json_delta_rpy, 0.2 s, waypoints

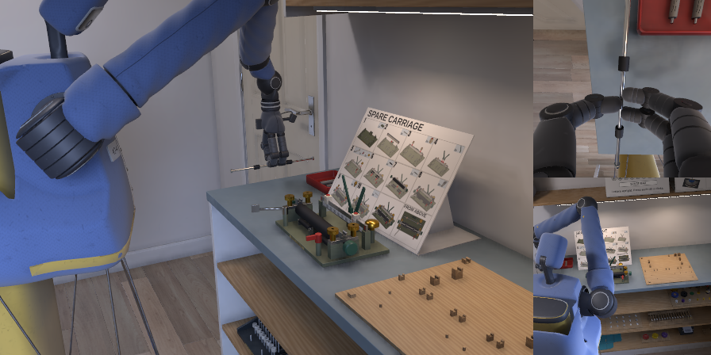R 597 321 72, 0 1 -100, 20 -98 -1, 0, tips 0 -12 158, 15 9 160, -15 9 160. Base. Camera 323 -1454 597, 13 94 -30, 99 -15 -5

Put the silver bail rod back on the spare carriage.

{"arm": {"position": {"x": -0.5, "y": -24.8, "z": 28.3}, "rotation": {"roll": 0.0, "pitch": 0.0, "yaw": -4.6}, "thumb": {"thumb_x": 0.0, "thumb_y": 3.6, "thumb_z": -2.2}, "index": {"index_x": 0.0, "index_y": -3.7, "index_z": -1.4}, "middle": {"middle_x": 0.0, "middle_y": -3.2, "middle_z": -1.5}}}
